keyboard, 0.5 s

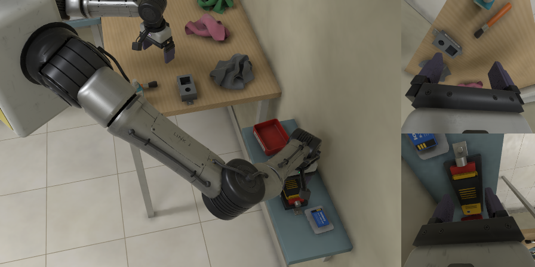R 253 1067 645, -1 100 0, -98 -1 -22, 64. L -157 946 1078, 0 100 0, -75 0 66, 94. Base. Camera 1133, -1 79 61, 100 2 0

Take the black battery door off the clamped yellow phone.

R> a1 f21 w2
